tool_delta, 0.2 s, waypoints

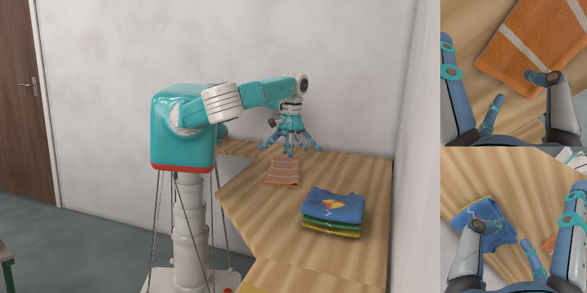R 222 337 1100, 0 100 0, 12 0 99, 35, tips 0 -24 123, 94 0 111, 0 24 123, -95 0 110. L 322 514 1694, -3 99 -14, -26 -14 -95, 46, tips 0 30 123, 96 0 108, 0 -30 123, -96 0 109. Base. Camera 564, 0 28 96, 100 0 0

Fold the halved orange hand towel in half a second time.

R494472496500500484501t500500500i503500496m500499500r499500499 L502498509499500494501t500500500i500500500m500500500r500500501 B500500500
